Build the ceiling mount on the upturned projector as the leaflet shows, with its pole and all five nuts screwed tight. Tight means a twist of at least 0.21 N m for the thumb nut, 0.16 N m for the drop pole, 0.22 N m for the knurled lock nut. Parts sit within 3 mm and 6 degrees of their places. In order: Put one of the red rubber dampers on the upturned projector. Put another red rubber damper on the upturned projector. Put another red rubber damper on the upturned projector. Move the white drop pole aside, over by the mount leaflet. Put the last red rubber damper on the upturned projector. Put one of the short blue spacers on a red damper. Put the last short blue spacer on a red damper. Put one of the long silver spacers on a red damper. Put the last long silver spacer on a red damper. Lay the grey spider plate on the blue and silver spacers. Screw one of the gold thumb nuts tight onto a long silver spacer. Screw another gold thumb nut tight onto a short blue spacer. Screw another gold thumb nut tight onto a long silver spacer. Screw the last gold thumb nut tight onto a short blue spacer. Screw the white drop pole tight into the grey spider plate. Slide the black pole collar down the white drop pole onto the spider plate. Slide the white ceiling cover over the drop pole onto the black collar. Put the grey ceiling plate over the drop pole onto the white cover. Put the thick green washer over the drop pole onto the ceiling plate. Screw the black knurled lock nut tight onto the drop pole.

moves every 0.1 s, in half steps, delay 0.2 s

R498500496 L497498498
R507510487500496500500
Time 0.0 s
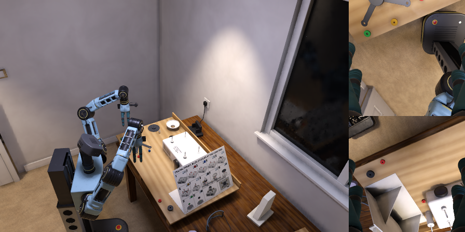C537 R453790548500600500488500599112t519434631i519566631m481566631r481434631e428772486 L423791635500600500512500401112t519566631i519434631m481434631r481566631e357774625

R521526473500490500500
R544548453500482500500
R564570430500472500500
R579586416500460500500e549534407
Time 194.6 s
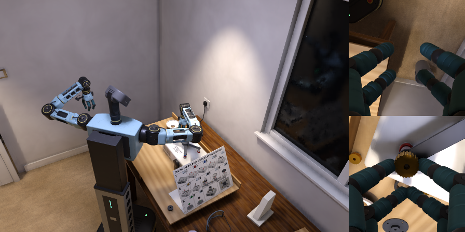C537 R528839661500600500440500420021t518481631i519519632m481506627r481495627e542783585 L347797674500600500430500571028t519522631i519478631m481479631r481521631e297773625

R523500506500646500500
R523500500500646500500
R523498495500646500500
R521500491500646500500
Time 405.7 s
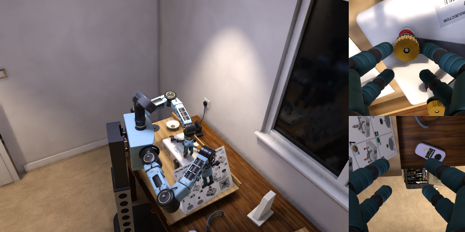C537 R549796499500600500546500411038t519473631i519528631m481527631r481473631e500772450 L534839602500600500491500600027t519522631i519478631m481478631r481522631e500771670

L496500488498586499500t500483492i500529485m500523487r500477488
L492500483498620499500t500479490i500535481m500528484r500472484
L489498481499636497500m500519489r500481488
L485498483501642498500t500477490i500536480m500519489r500480489
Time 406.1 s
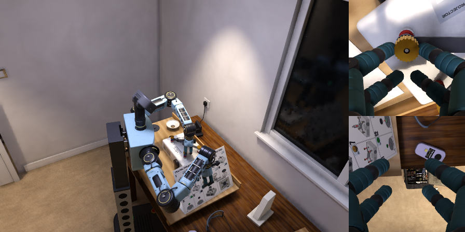C537 R549796499500600500546500411038t519473631i519528631m481527631r481473631e500772450 L534839601499600500511500599021t519519630i519481631m481493626r481508627e500771669

L481498485501644498500t500478490
L478498490500646500500
L476498493500646500500
L474498500500646500500
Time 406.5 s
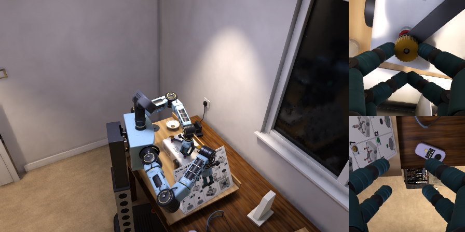C537 R549796499500600500546500411038t519473631i519528631m481527631r481473631e500772450 L532839598500600500577500563020t519518630i519481631m481495626r481506626e501772668

L473498504501644498500
L476498508501644498500
L475498512501644498500e490494515
L479498517500646500500e490490512
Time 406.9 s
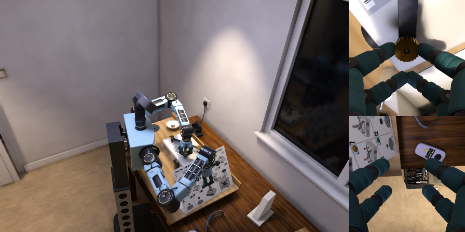C537 R549796499500600500546500411038t519473631i519528631m481527631r481473631e500772450 L529839597500600500599500487020t519518630i519481631m481495626r481505626e501772668

L481498521500646500500
L487498523500644500500
L491498525498644499500
L495500526498644499500
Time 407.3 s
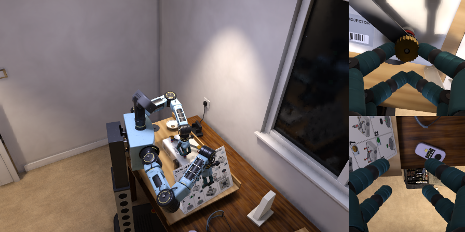C537 R549796499500600500546500411038t519473631i519528631m481527631r481473631e500772450 L526839599500600500558500419020t519518630i519481631m481495626r481505626e499771670

L500500526499646497500
L505498525501646498500
L509498523501644498500e491494511
L513498520500644500500e494492506
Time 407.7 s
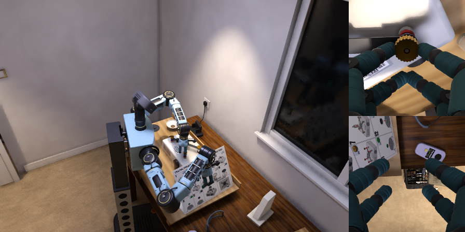C537 R549796499500600500546500411038t519473631i519528631m481527631r481473631e501772450 L525840603500600499481499402020t519518630i519481631m481495626r481505626e497772673

L515500517498638499500
L512500510498600499500
L507498507500556500500
hold
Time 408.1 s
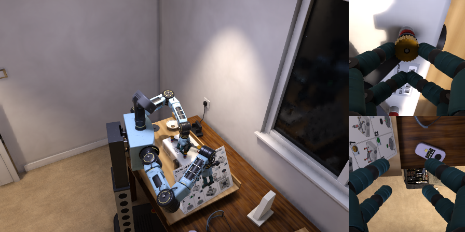C537 R549796499500600500546500411038t519473631i519528631m481527631r481473631e500772450 L527840606500600500416499445020t519518630i519481631m481495626r481505626e495771675

hold
hold
hold
L501500503498520499500
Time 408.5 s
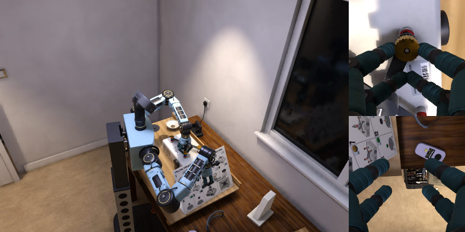C537 R549796499500600500546500411038t519473631i519528631m481527631r481473631e500772450 L528840606499600500405499468020t519518630i519482631m481495626r481505626e495771675

L505500503498540499500
L508500503498556499500
L508498503500562500500
L509498501501564498500
